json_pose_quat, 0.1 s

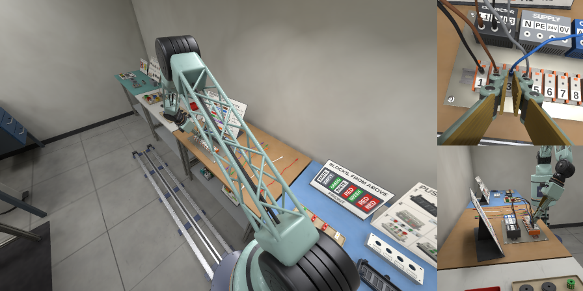R 967 17 86, 17 -49 -86, -93 -36 2, 8. Base. Head -20 44. Camera 57 182 861, 67 -25 -70, -34 -94 0
{"arm": {"position": [0.967, 0.017, 0.086], "rotation": [0.159, 0.796, -0.543, 0.216], "gripper": 0.008}, "base": [0.000, 0.000, 0.000], "head": [-0.351, 0.769]}

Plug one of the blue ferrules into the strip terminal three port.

{"arm": {"position": [0.966, 0.018, 0.078], "rotation": [0.157, 0.797, -0.543, 0.213], "gripper": 0.000}}
